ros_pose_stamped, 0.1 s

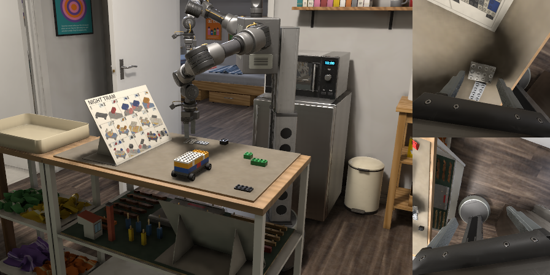R 404 -216 351, 0 0 -100, 0 -100 0, 110. L 396 295 55, 0 0 -100, -36 -93 0, 72. Base. Camera 377 2264 637, -3 -96 -29, -100 3 0
right_pose: {position: {x: 0.4037, y: -0.2155, z: 0.3512}, orientation: {x: -1.000, y: 0.001, z: 0.000, w: 0.000}}
right_gripper: {position: 0.1100}
left_pose: {position: {x: 0.3961, y: 0.2950, z: 0.0550}, orientation: {x: -0.983, y: 0.182, z: 0.001, w: 0.001}}
left_gripper: {position: 0.0725}
base: {forward: 0.0000, left: 0.0000, turn_left: 0.000}

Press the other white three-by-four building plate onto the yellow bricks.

right_pose: {position: {x: 0.4035, y: -0.2152, z: 0.3513}, orientation: {x: -1.000, y: 0.001, z: 0.000, w: 0.000}}
left_pose: {position: {x: 0.3956, y: 0.2951, z: 0.0463}, orientation: {x: -0.983, y: 0.186, z: -0.002, w: 0.002}}
